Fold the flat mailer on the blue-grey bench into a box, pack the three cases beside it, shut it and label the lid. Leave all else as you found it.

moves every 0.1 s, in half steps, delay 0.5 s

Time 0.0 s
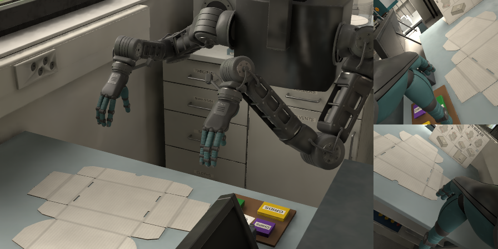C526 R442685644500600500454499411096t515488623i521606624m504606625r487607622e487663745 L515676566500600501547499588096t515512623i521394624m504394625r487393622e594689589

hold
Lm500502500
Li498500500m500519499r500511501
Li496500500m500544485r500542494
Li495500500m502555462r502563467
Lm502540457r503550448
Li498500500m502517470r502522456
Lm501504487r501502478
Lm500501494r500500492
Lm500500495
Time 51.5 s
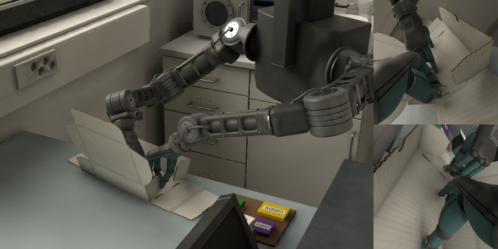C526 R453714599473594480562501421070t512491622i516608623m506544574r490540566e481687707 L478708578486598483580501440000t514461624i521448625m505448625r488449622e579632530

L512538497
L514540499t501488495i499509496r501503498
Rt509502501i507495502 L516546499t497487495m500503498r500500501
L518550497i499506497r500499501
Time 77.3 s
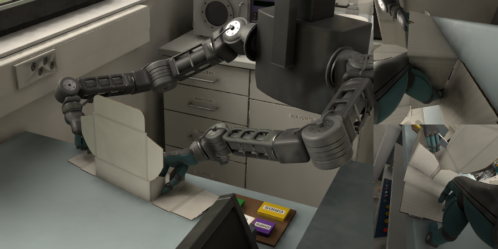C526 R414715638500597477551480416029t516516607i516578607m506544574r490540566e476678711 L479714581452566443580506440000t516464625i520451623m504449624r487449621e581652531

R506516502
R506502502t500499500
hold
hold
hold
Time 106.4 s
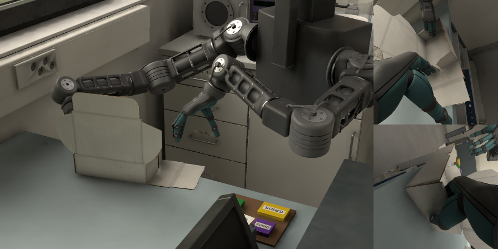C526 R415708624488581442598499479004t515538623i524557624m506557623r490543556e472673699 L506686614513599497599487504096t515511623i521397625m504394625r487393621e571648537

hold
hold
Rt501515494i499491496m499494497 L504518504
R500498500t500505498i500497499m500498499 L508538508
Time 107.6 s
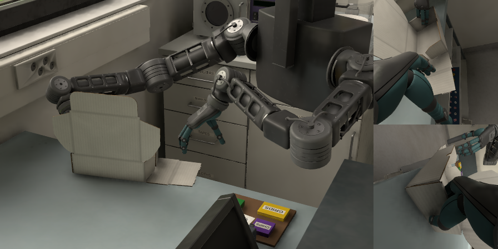C526 R415707625488581443598500480011t515535624i523561625m506561624r490543555e471672698 L510700618514599501599486505096t515512623i521395625m504394625r487393621e572657538

R532458494519532485500t500467499i500533499m500533500r500500504
R536482494523540481500t501475499i500525499m500526500
R538494492525542481500t500485498 L500500500
R536496492527544480500i500504499r500500501e505504526
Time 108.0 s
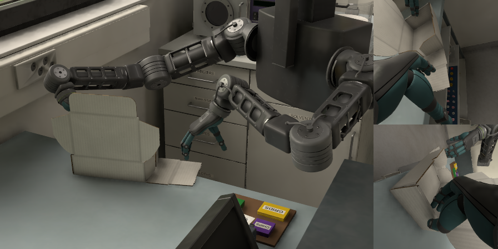C526 R415695625488582444598500478032t515524625i523571626m506571625r490540562e470669699 L511703618514599501599486505096t515512623i521395625m504394625r487393621e573657538

R534496492527544480500
R534496494525544481500t500499500
R534498494525544479500
R534502494525544481500
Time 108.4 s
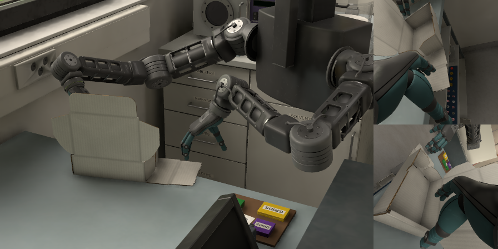C526 R422689624485591462587494452096t515490624i523605625m506605626r490540565e471671704 L511703618514599501599486505096t515512623i521395625m504394625r487393621e573657538

R530522492523540483500
R526546495521534485500
R516574497511520489500
R506592500504508496500
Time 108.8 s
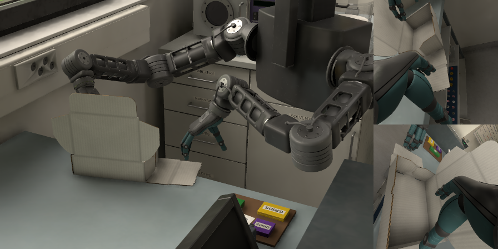C526 R430689623491598485566495425096t515488623i523606624m506606626r490540566e472671708 L511703618514599501599486505096t515512623i521395625m504394625r487393621e573657538

R500586502
R500564502
R500534500
R500512500
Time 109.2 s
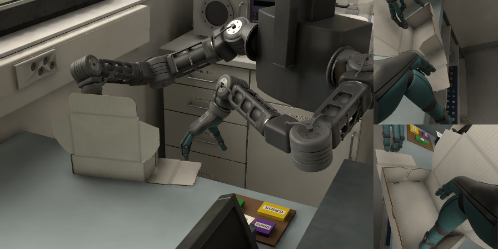C526 R436698623500600500546500411096t515488623i523606624m506606626r490540566e474675710 L511703618514599501599486505096t515512623i521395625m504394625r487393621e573657538

hold
hold
hold
hold
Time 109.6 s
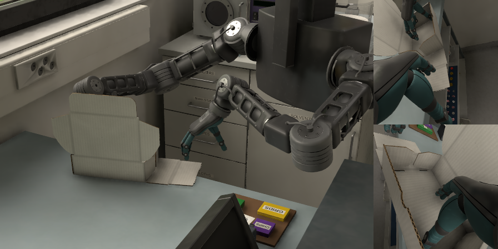C526 R436712623500600500545500411096t515488623i523606624m506606626r490540566e476679711 L511703618514599501599486505096t515512623i521395625m504394625r487393621e573657538

L500498500
R498498500
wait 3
Lm500501500
Li498499500m500515500r500508502
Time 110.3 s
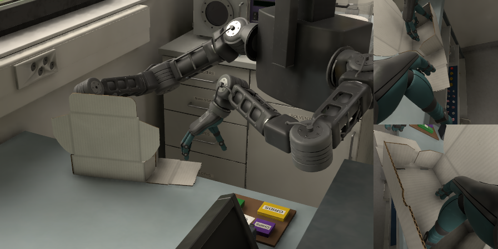C526 R435712623500600500545500411096t515488623i523606624m506606626r490540566e476679711 L511703618514599501599486505096t515512623i521395625m504394625r487393621e573657538

Li496499499m500541488r500533497
Li495499499m501555465r502559474
Li496499499m502543453r503554449
Lm502520464r506528454
Li499500500m501505483
Lm501501494r499501490
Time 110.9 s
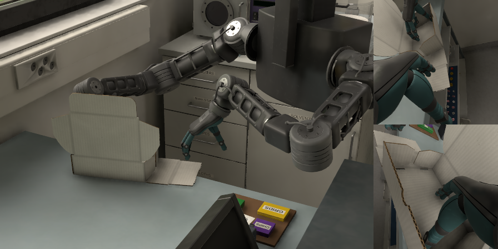C526 R435712623500600500545500411096t515488623i523606624m506606626r490540566e476679711 L511703618514599501599486505092t515512623i519395624m504414624r487407623e573657538

Lm500500498r500500495
hold
hold
Ri499500500m499500500r500499511
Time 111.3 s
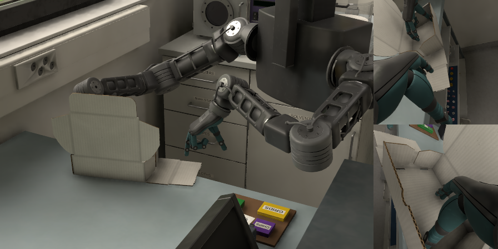C526 R435712623500600500545500411096t515488623i523606624m506606626r490540566e476679711 L511703618514599501599486505071t515512623i515394623m506457576r490460571e573657538

Ri498500500r499508536
Rm498500500r497542553
Rr498559542
Rr499554517
Rr500526501
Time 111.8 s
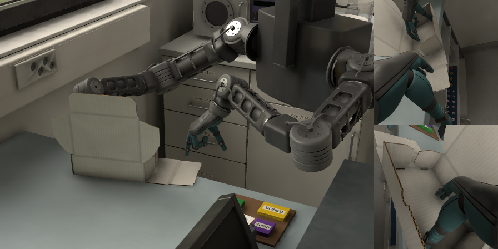C526 R435712623500600500545500411096t515488623i523606624m506606626r490539569e476679711 L511703618514599501599486505071t515512623i515394624m506457574r490460566e573657538

Rr500513498
hold
Le498488498
Le492458494
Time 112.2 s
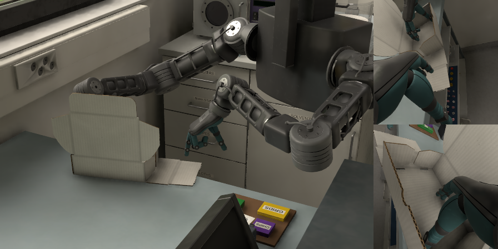C526 R435712623500600500545500411096t515488623i521606624m504606626r488594624e476679711 L511703618514599501599486505071t515512623i515394624m506457574r490460566e573657538

Le488432493
Le488422495
Le488422501
Re500498502 Le488420505
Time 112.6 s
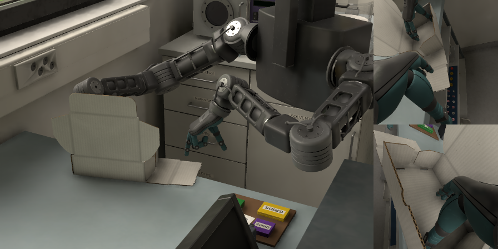C526 R435712623500600500545500411096t515488623i521606624m504606626r488606622e476679711 L511703618514599501599486505071t515512623i515394624m506457574r490460566e572656538

Le490418509
Le491418515
Le491420521
Le492420527
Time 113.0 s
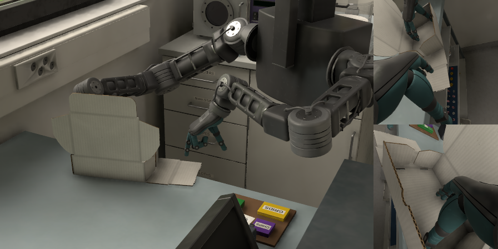C526 R435712623500600500545500411096t515488623i521606624m504606626r487606622e476679711 L511703618514599500599486505071t515512623i515394624m506457574r490460566e570641537

R500500500 L500500502e494422528
Le494424534
Le494428540
Le498450528
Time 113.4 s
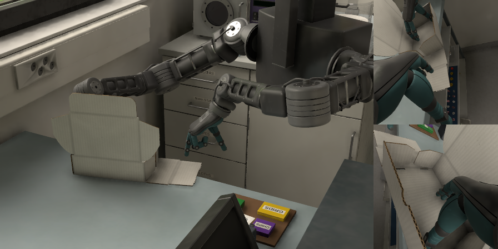C526 R435712623500600500545500411096t515488623i521606624m504606626r488606622e476679711 L511703618514599500599486505071t515512623i515394624m506457574r490460566e568623540

hold
hold
hold
R500504500
